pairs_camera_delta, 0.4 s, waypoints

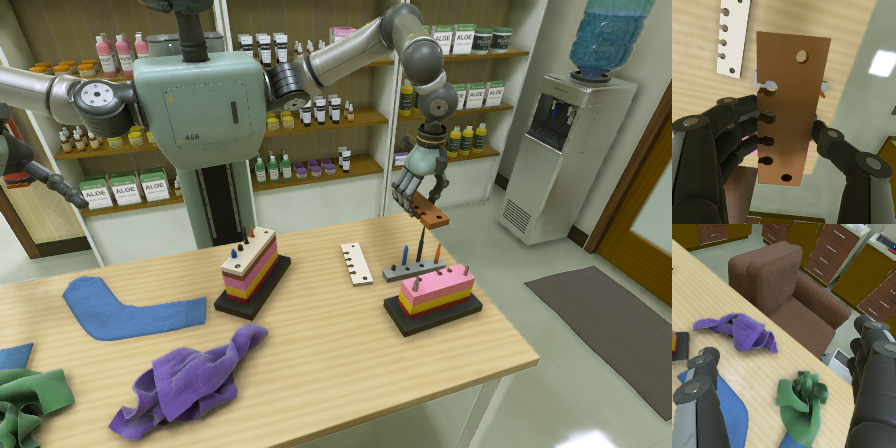R -480 -28 575, 60 77 -21, -50 16 -85, 126, tips 0 -75 145, 23 74 147, 0 74 147, -23 74 147. L 193 -50 861, -2 81 59, 92 -21 33, 47, tips 0 33 144, 23 -31 146, 0 -31 146, -23 -31 146. Base. Camera 1481, 1 -81 -58

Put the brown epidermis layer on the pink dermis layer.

R: position x=+0 y=+0 z=+0 rotation rx=+0.0 ry=+0.0 rz=-0.1 | L: position x=+27 y=+20 z=-69 rotation rx=+0.1 ry=+21.0 rz=+15.2 grip=-15 thumb thumb_x=+0 thumb_y=-16 thumb_z=-4 index index_x=+0 index_y=+10 index_z=-2 middle middle_x=+0 middle_y=+10 middle_z=-2 ring ring_x=+0 ring_y=+10 ring_z=-2
